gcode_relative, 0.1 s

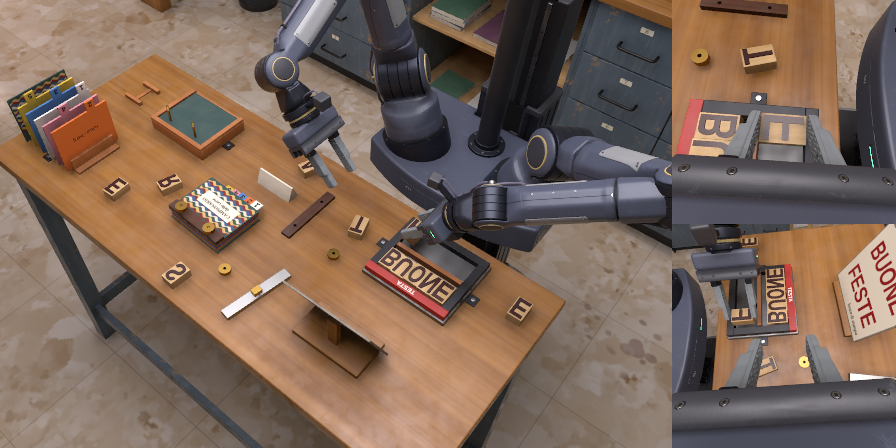R 421 -87 217, 0 68 -73, 100 0 0, 46. L 323 39 68, 0 -66 -75, -100 0 0, 49. Base. Camera 1108 480 1143, -49 -41 -77, -64 76 0

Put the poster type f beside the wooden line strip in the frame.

T2 G91 G1 X0.3 Y0.0 Z-6.1 A0.0 B0.0 C0.0 S38.7
